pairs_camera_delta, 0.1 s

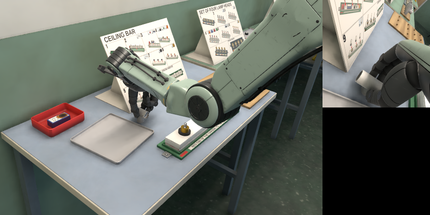R -73 13 1119, -7 86 50, 62 -36 70, 23, tips 19 34 148, 31 77 150, 8 77 150, -13 49 74. Base. Camera 624, 7 -86 -50

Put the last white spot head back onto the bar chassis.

position x=+3 y=-6 z=-6 grip=-15 thumb thumb_x=+1 thumb_y=+13 thumb_z=-3 index index_x=-1 index_y=-7 index_z=-2 middle middle_x=+0 middle_y=-7 middle_z=-2 ring ring_x=+0 ring_y=+1 ring_z=-3 | base forward=+0 left=+0 turn_left=+0.0
